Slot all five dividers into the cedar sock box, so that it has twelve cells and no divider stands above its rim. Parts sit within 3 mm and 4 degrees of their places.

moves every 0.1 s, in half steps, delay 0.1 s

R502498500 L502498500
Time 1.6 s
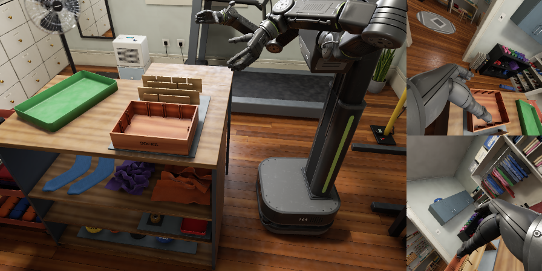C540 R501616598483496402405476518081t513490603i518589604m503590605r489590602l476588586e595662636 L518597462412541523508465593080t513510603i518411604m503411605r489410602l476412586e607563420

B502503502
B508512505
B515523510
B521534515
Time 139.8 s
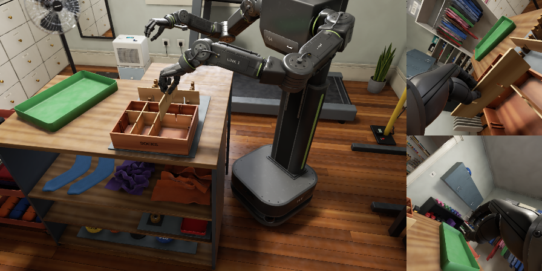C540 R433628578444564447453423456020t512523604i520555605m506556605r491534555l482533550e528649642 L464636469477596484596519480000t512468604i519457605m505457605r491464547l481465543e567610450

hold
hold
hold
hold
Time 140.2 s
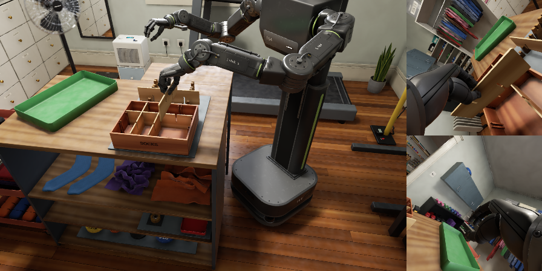C540 R433628578444564448453423456020t512523604i520555605m506556605r491534555l482533550e528649642 L464636469477596484596519480000t512468604i519457605m505457605r491464547l481465543e567610450

L506512500500498500500
L508526501
L510542501498496498500
L512552501498494498500
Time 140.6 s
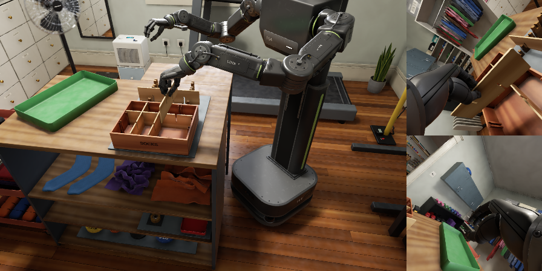C540 R433628578444564448453423456020t512523604i520555605m506556605r491534555l482533550e528649642 L464640469478596484596519481000t512468604i519457605m505457605r491464547l481465543e567612450

L512556501498492498500
L512552501498494498500
L510542501
L506530500
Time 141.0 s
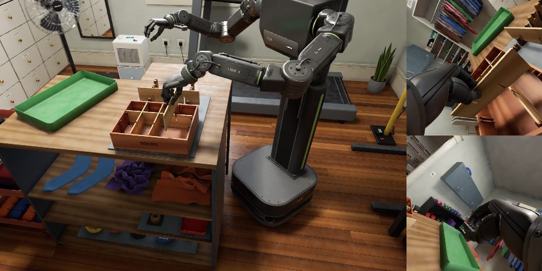C540 R433628578444564448453423456020t512523604i520555605m506556605r491534555l482533550e528649642 L466649469480596482597517484000t512468604i519457605m505457605r491464547l481465543e568616450

L504516500
hold
L504500500
hold
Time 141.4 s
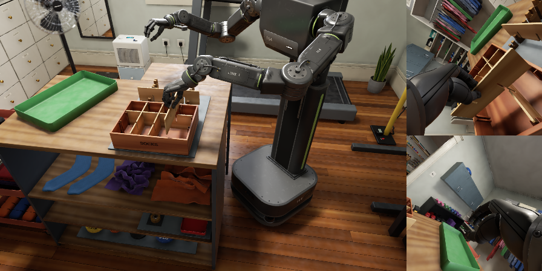C540 R433628578444564448453423456020t512523604i520555605m506556605r491534555l482533550e528649642 L466651469480596482597517484000t512468604i519457605m505457605r491464547l481465543e569618450

hold
L504502500500498500500
L504506500498498500500
L504512500
L502516500
L502526500
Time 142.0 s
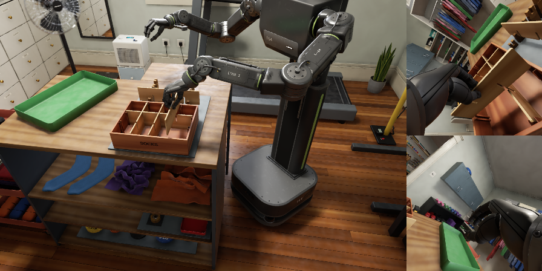C540 R433628578444564448453423456020t512523604i520555605m506556605r491534555l482533550e528649642 L466653469481596481597517485000t512468604i519457605m505457605r491464547l481465543e569618451

L504536500
L504544498
L504546498
L504550500
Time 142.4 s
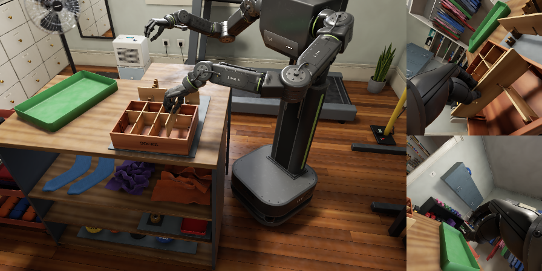C540 R433628578444564448453423456020t512523604i520555605m506556605r491534555l482533550e528649642 L466659469481596481597517485000t512468604i519457605m505457605r491464547l481465543e569622452

L502548500
L504544500e497514508
L504538500
L504528500
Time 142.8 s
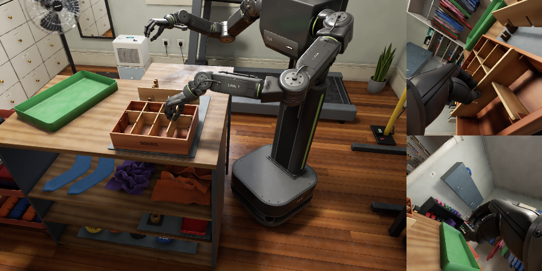C540 R433628578444564448453423456020t512523604i520555605m506556605r491534555l482533550e528649642 L466667469481596481597517485000t512468604i519457605m505457605r491464547l481465543e569625453

L502518500
L502510500
hold
hold
